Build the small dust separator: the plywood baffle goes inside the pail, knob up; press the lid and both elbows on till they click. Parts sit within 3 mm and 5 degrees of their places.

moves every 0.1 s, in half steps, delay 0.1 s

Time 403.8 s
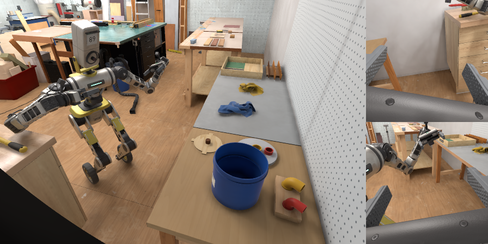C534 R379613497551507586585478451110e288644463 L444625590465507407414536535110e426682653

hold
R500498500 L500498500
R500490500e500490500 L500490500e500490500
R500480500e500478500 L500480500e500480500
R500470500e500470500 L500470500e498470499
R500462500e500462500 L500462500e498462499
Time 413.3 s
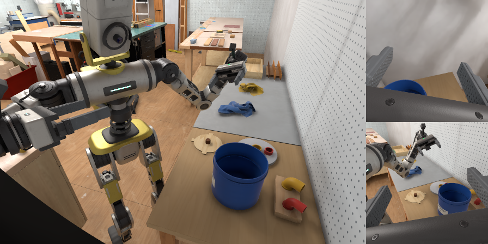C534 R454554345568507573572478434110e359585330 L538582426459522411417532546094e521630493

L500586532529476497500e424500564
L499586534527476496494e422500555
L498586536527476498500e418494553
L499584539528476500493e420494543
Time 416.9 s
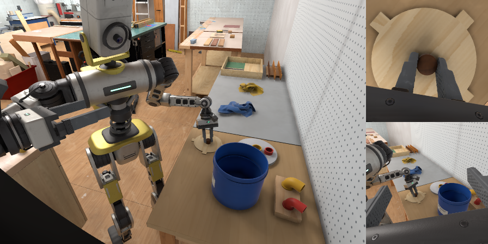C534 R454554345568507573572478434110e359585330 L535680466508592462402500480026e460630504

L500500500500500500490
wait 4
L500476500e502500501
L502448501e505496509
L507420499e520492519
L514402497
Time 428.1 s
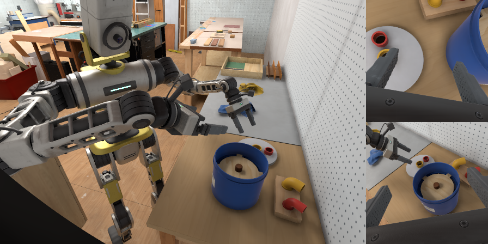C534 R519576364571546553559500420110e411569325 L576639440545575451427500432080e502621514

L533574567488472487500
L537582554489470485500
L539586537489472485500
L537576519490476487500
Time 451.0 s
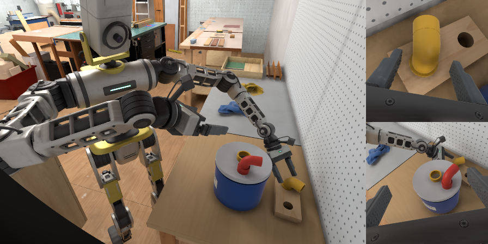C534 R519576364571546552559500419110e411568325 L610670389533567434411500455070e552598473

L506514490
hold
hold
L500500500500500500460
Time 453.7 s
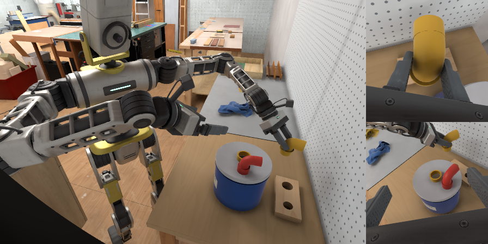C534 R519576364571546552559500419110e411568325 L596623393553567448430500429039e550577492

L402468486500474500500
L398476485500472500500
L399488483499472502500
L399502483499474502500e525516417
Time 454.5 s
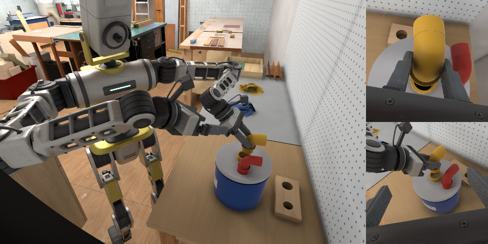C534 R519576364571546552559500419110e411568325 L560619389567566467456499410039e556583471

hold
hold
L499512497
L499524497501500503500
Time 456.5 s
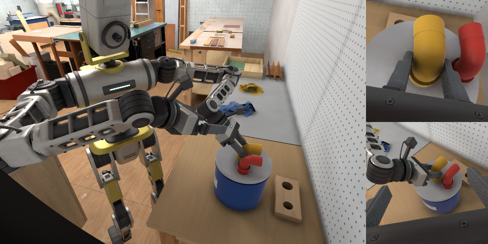C534 R519576364572546552559500419110e411568325 L560628388567567468457499410039e555587470

L500492500502502501500
L498490499
hold
L500490500
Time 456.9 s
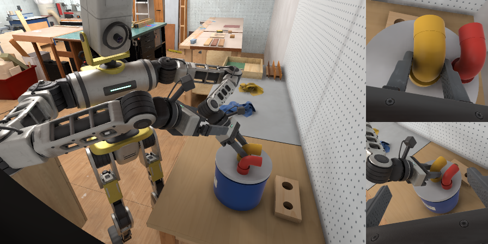C534 R519576363571546552559500419110e411568325 L559628388566568468457500410039e555587471

hold
hold
hold
L498500499
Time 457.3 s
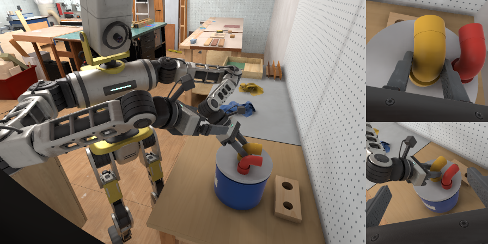C534 R519575364571546552559500419110e411568325 L560628388566568468457500410039e555586471

L498506499498500499512
L497506501
hold
hold
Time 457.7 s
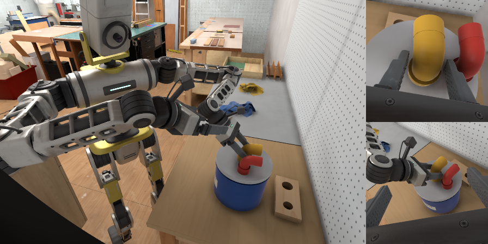C534 R519575364571546552559500419110e411568325 L560628388566567467457499410051e555587471

hold
hold
L495484502
L492464503
L489444506e503476497
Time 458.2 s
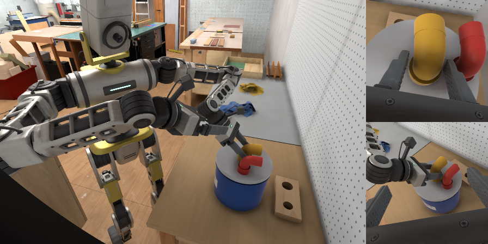C534 R519576364571546552559500419110e411568325 L559626389566567467457499410051e556586471

L486430507500500500511
L492422510500504500500
L502418512500508500517
L514416514500508500500
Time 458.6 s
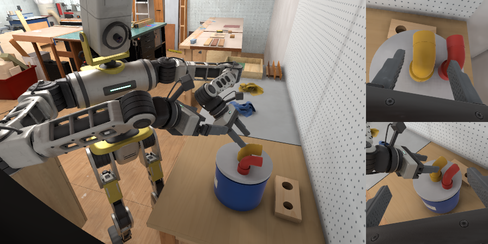C534 R519576363571546552559500419110e411568325 L557611390566567466455499411070e556580473

L520420515500508500500
L518438509500508500500
L512458507500506500500
L507478503
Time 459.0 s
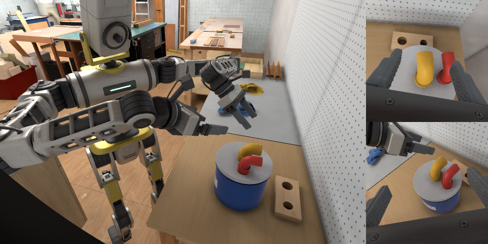C534 R519576364571546552559500419110e411568325 L560595393563567462449499414070e555575478

hold
hold
hold
hold
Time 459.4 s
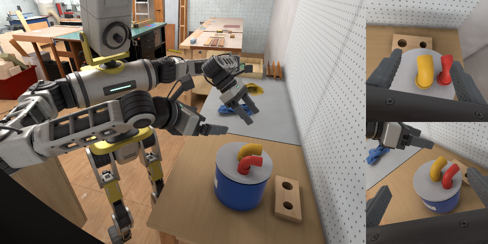C534 R519576364571546552559500419110e411568325 L561593393563567462449499414070e555575478

hold
hold
hold
hold
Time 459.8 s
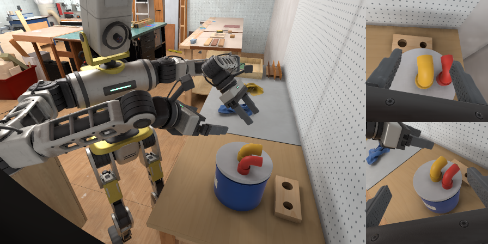C534 R519576364571546552559500419110e411568325 L561594393563567462449499414070e555575478

hold
hold
hold
hold
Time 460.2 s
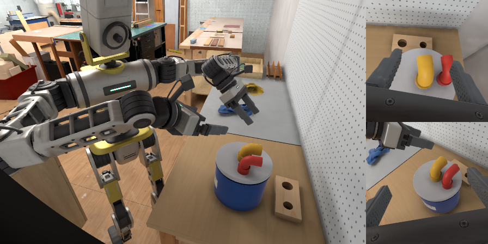C534 R519576364571546552559500419110e411568325 L561594393563567462449499414070e555575478

done
